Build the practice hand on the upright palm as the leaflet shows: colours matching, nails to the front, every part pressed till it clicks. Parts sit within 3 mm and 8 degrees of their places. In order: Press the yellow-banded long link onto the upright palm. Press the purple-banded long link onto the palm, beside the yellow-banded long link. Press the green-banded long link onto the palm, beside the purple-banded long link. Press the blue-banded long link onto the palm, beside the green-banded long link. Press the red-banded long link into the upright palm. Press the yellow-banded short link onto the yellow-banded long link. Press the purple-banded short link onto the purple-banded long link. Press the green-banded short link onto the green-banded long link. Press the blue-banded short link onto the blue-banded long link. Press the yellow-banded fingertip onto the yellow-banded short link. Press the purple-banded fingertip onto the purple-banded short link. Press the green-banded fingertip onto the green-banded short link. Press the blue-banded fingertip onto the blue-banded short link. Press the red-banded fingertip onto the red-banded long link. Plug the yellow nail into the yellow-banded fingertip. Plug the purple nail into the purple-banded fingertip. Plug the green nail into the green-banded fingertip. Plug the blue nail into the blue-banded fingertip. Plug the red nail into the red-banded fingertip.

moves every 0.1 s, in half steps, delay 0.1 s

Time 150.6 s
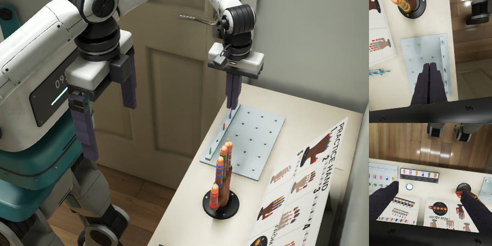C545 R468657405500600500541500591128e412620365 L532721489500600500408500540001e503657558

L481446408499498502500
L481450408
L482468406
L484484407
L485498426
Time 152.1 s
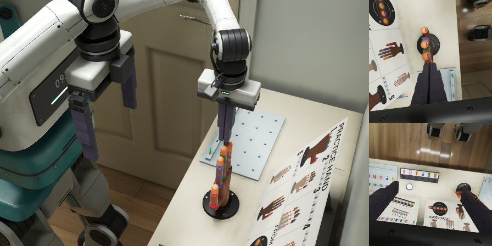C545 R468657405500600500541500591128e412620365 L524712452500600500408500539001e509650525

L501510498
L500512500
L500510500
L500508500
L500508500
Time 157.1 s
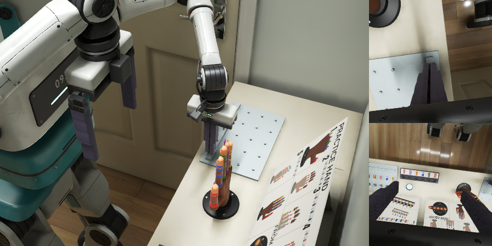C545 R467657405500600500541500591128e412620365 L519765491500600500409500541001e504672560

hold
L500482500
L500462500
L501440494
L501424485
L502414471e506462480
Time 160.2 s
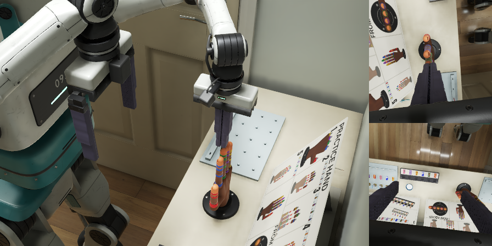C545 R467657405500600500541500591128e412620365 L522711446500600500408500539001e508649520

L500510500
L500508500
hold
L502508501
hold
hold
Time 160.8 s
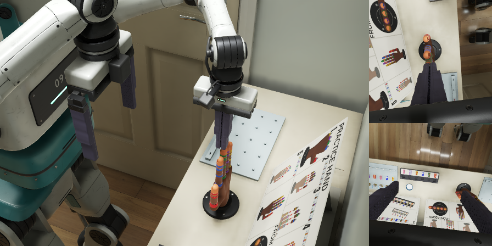C545 R467657405500600500541500591128e412620365 L522712446500600500408500539001e509649520

L500502500
L500498500
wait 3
L500498500500500500515
L500500500
hold
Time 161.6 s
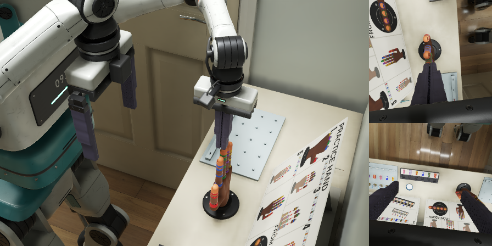C545 R468657405500600500541500591128e412620365 L522712446500600500408500539001e509649520

hold
hold
hold
L501480503
L502460510
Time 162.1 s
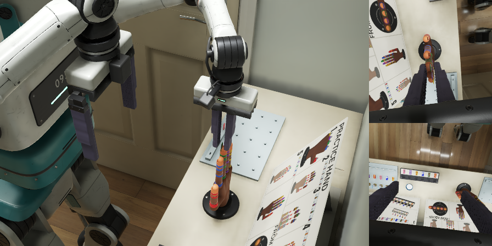C545 R467657405500600500541500591128e412620365 L522712447500600500408500539016e509649520

L506464531
L509480555e496490550
L515498578e495498572
L516514593
L517532595
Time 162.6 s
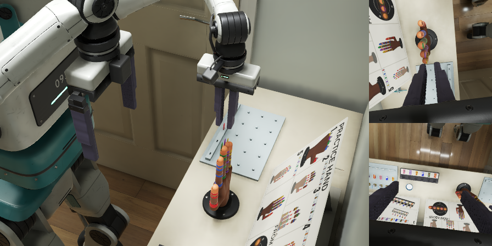C545 R467657405500600500541500591128e412620365 L525706460500600500408500539016e507646531

L516548593502502501500
L514558587
L514562585
L514562585
L514564585500502500500e473530567
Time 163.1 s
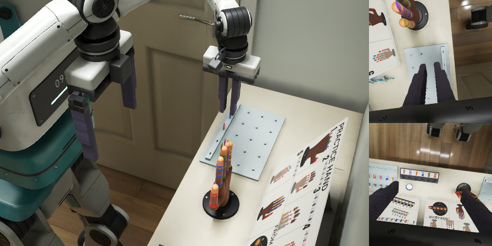C545 R467657405500600500541500591128e412620365 L529721485500600500408500540016e504656554

L515562585
L516562584
L515564583
L515564583
L514562585
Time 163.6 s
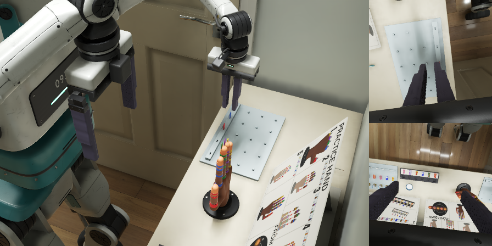C545 R468657405500600500541500591128e412620365 L533738508500600499409500541016e496665571

L515564583500502500500
L513568573
L511570560
L507560538
L503544515
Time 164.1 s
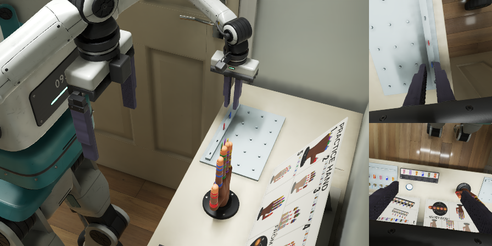C545 R467657405500600500541500591128e412620365 L536758528500600499409500542016e487673582

L501522503
hold
hold
L500500500
L500502500
L500514500
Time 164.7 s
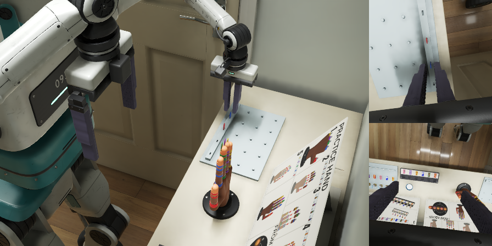C545 R467657405500600500541500591128e412620365 L536761528500600500409500542016e487674582

L500526500
L500522500500498500500e504498493
L500512500
hold
L499502502
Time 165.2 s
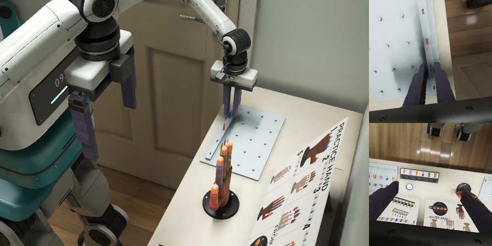C545 R467657405500600500541500591128e412619365 L536765528500600500409500541016e488674581

L499500502500500500484
hold
hold
hold
hold
hold
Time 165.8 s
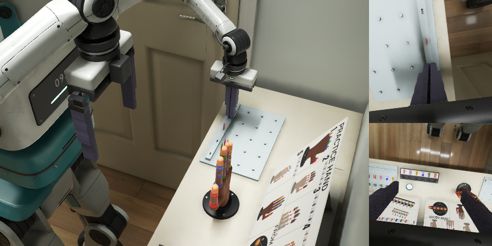C545 R467657405500600500541500591128e412619365 L536765528500600500409500541001e488674581

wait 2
L500480500
L499458497
L498434483
L495420463
L489420440
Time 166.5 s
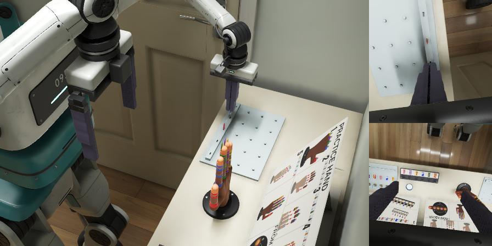C545 R467657405500600500541500591128e412619365 L536754526500600499409500541001e487672581

L484426423502500501500e531468467
L483430418
L484430416
L484430416
L485430417500498500500
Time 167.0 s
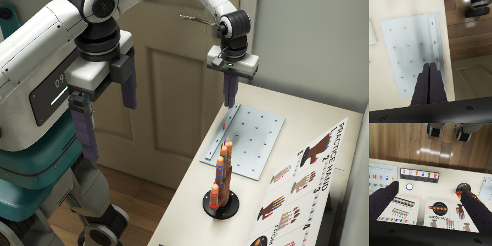C545 R467657405500600500541500591128e412620365 L532736507500600500409500541001e495665572

L484432416
L484432416
L484430416e523454433
L484430416
L484432416
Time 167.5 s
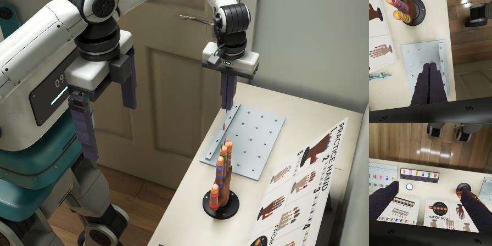C545 R468657405500600500541500591128e412620365 L528717484500600500408500540001e503654555

L483436414499498502500
L482450406
L480468401
L480488398
L482502402e497488412
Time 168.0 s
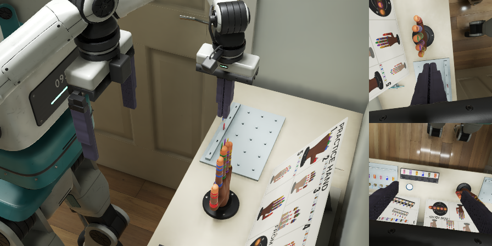C545 R467657405500600500541500591128e412620365 L523702459499600501408499539001e507645531

L487508423
L491506450
L495502475
L499500493
hold
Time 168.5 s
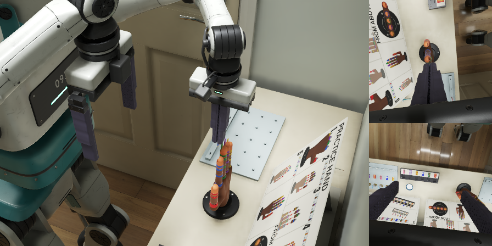C545 R467657405500600500541500591128e412620365 L519702442499600501408499539001e506644514

L500500500498500499500
L500500500
hold
L502504501
L500522500
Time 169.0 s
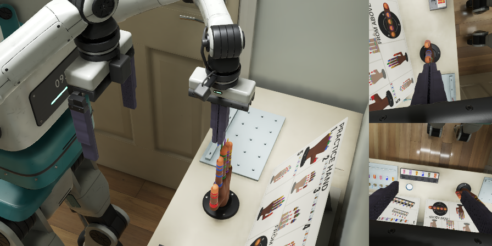C545 R467657405500600500541500591128e412620365 L519702441500600500408500539001e506644515

L500542500
L500548500
L500542500
L503528499
L503516499
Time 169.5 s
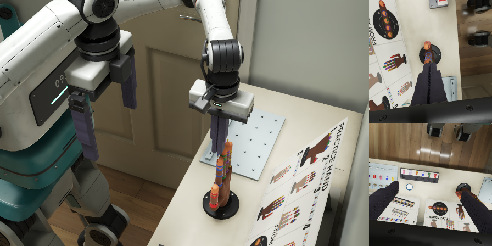C545 R468657405500600500541500591128e412620365 L519712441500600500408500539001e508648516

L503510499
L500510500
L500510500
L500510500
L500508500
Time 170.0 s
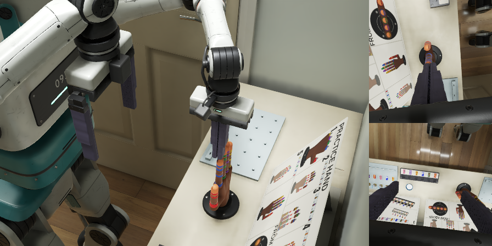C545 R467657405500600500541500591128e412620365 L520716441500600500408500539001e509650516

L500508500
hold
L502508501
hold
hold
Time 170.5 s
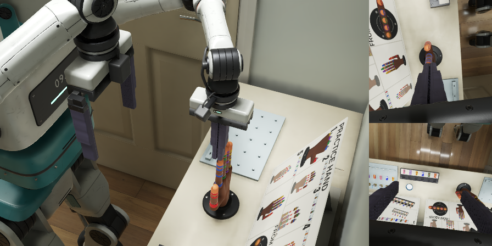C545 R467657405500600500541500591128e412620365 L520716441500600499408500539001e509650516

L500502500
L500498500
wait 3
L500498500500500500515
L500500500
hold
hold
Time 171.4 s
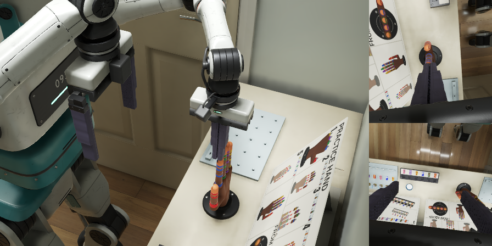C545 R468657405500600500541500591128e412620365 L520716441500600500408500539001e509650516

hold
hold
hold
L500478500
L501456503
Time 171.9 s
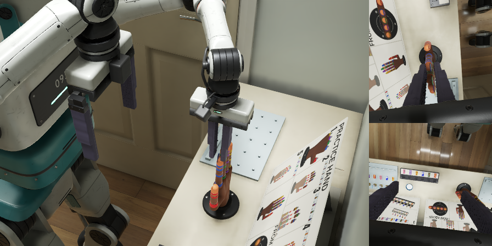C545 R467657405500600500541500591128e412620365 L520716441500600500408500539016e509650516

L503450515
L504456534
L507474558
L512492579e499494574
L513510593
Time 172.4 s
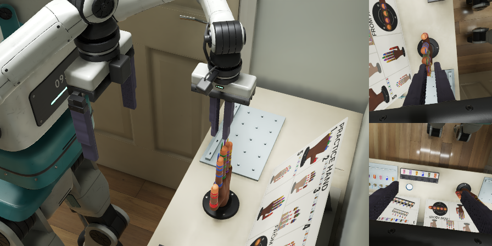C545 R467657405500600500541500591128e412620365 L521705451500600499408500539016e507646522

L513524598502502501500
L513544593
L514558587
L512568584
L510572578
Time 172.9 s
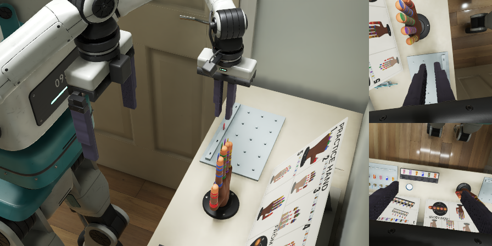C545 R467657405500600500541500591128e412620365 L525716476500600500408500540016e506652546

L510572578500502500500
L511572576e474534565
L511572576e471528557
L511572576
L510572578
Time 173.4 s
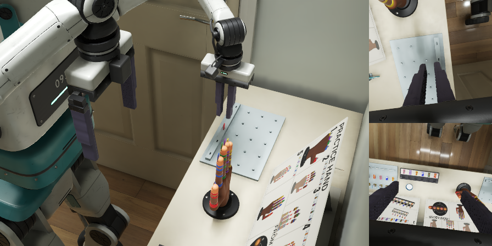C545 R467657405500600500541500591128e412620365 L528738499500600499409500541016e498664568

L511572576502502501500
L510576566
L507576554
L505564532
L501546514
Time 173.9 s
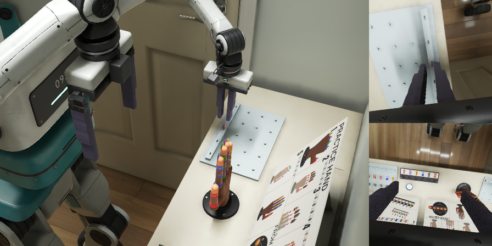C545 R468657405500600500541500591128e412620365 L530756515499600500409499542016e492671576

L501524503
hold
hold
hold
L500514500
L500526500498498499500
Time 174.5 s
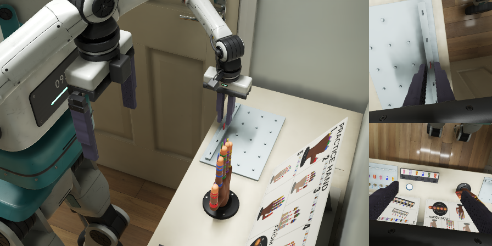C545 R467657405500600500541500591128e412620365 L530761516500600500409500542016e492673577

L500522500
L500510500
L500504500
hold
hold
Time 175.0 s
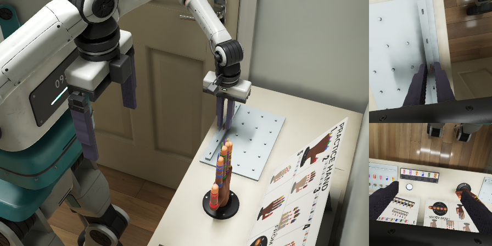C545 R467657405500600500541500591128e412620365 L531765516500600500409500541016e492674576

L500500500500500500484
hold
hold
hold
hold
hold
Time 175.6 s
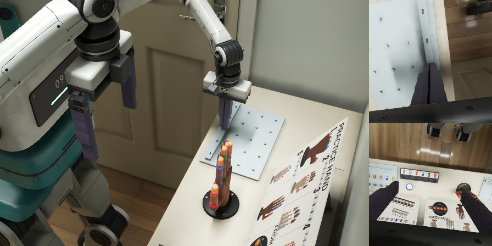C545 R467657405500600500541500591128e412620365 L531765516500600500409500541001e492674576

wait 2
L498482499
L498460495
L496438478e503478495
L494424460
L490420442502500501500
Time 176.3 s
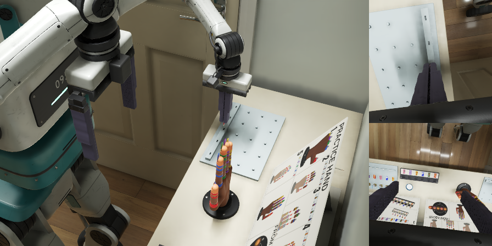C545 R467657405500600500541500591128e412620365 L530755512500600499409501541001e492672576

L489420433502498501500
L488420430
L488420430
L488422430
L489422428
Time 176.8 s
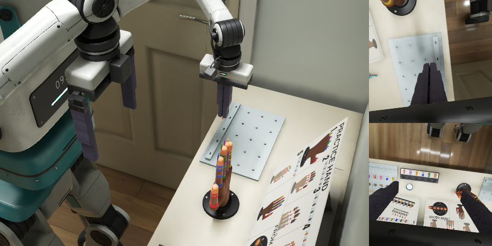C545 R467657405500600500541500591128e412620365 L527733494500600500408500540001e499663566

L489420428e521452439
L488420430
L488420430
L487424427
L486434420
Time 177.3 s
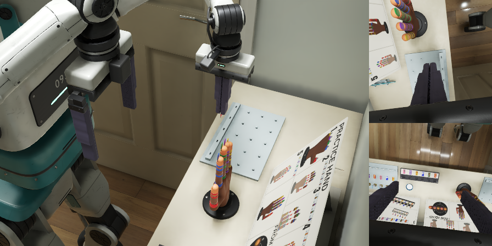C545 R467657405500600500541500591128e412620365 L523709473500600500408500540001e505649545

L486446413
L485470406500498500500
L482490397e501480405
L482504397e496488405
L483506405
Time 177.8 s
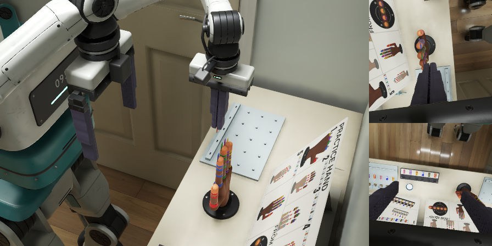C545 R468657405500600500541500591128e412620365 L519701449500600501408499539001e507644525

L488506425
L492504451
L497502476
hold
L500500500498500499500
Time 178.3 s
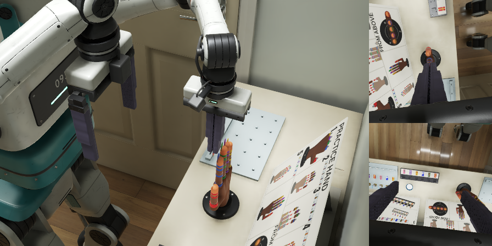C545 R467657405500600500541500591128e412620365 L516702434500600501408499539001e505644508

hold
hold
L502518501
L502538501
L500552500
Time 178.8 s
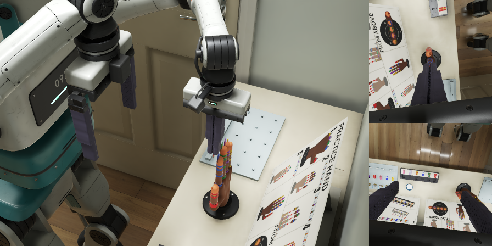C545 R467657405500600500541500591128e412620365 L517706435500600500408500539001e506645509

L500556500
L500558500
L500558500
L500560500
L500556500
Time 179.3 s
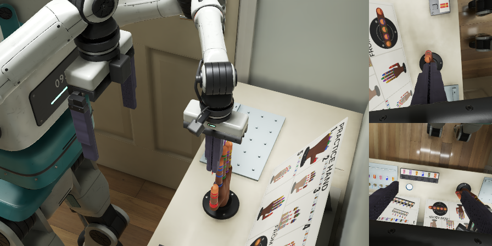C545 R467657405500600500541500591128e412620365 L517722435500600500408500539001e508653509

L500548500
L500538500e503510499
L503524499
L504512497
L503510499
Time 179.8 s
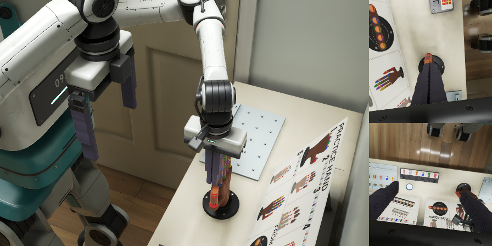C545 R467657405500600500541500591128e412620365 L517731434500600500408500539001e509656509

L500510500
L500510500
L500510500
L500508500
L500508500
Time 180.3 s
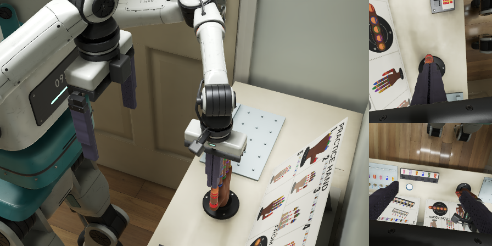C545 R467657405500600500541500591128e412620365 L517733434500600500408500539001e510657509

hold
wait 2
L500502500
L500498500
hold
hold
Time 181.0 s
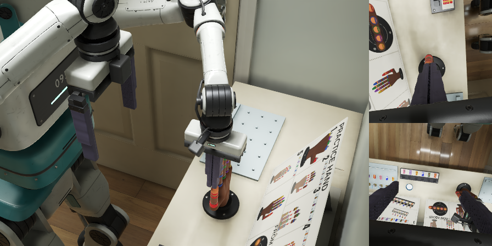C545 R468657405500600500541500591128e412620365 L517733434500600500408500539001e510657509

hold
L500498500500500500515
L500500500
hold
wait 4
L500476500
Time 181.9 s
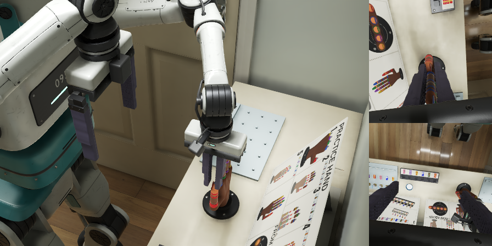C545 R467657405500600500541500591128e412620365 L517733434500600500408500539016e510657509

L500450500
L500424500
L500408500500500500540
L499404502500500500540
L495416504500500500540
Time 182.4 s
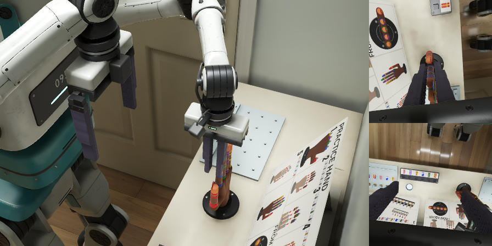C545 R467657405500600500541500591128e412620365 L517718434500600500408500539016e508650509

L481438519502500501540
L464460537502500501540
L446478555500500500540e497474557
L433486566500500500534
L427488572
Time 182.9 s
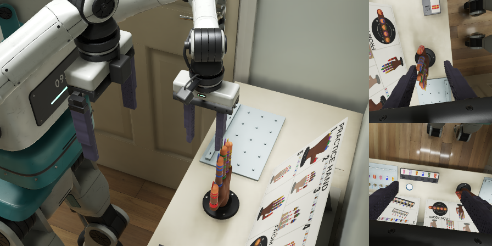C545 R468657405500600500541500591128e412620365 L510703442500600500408501539056e506642517

L432490568
L447492553
L462496536
L481498519
hold
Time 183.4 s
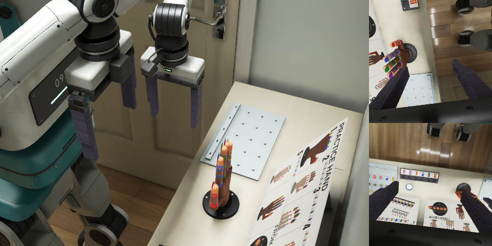C545 R467657405500600500541500591128e412620365 L494700457501600499408501539090e504640532

hold
hold
hold
hold
hold
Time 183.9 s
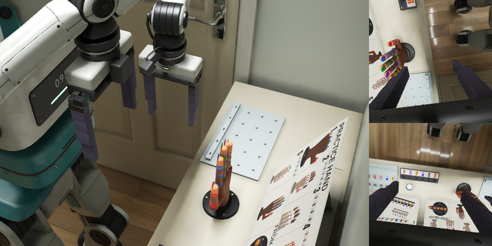C545 R467657405500600500541500591128e412620365 L493700458500600500408500539090e504640532

hold
hold
hold
hold
hold
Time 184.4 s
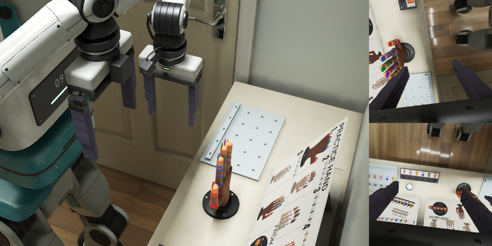C545 R467657405500600500541500591128e412620365 L493700458500600500408500539090e504640532

done
